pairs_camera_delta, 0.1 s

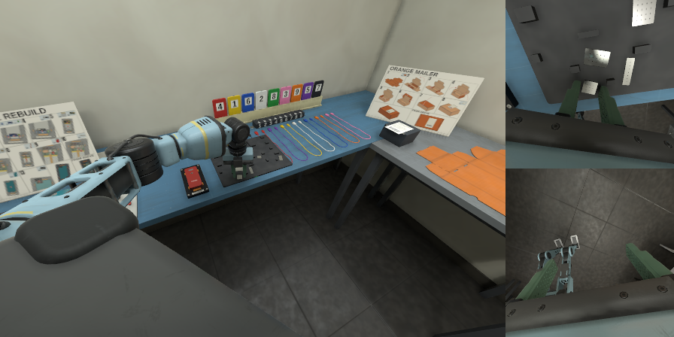R 458 204 129, 0 73 68, 88 32 -35, 110. L -55 24 759, 0 73 68, 100 -3 3, 30. Base. Head 29 43. Camera 1379, 0 -73 -68

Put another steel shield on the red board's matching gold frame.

R: position x=+0 y=+0 z=+0 | L: position x=+0 y=+4 z=+4 rotation rx=+0.5 ry=+0.0 rz=+0.0 | base forward=+0 left=+0 turn_left=+0.0
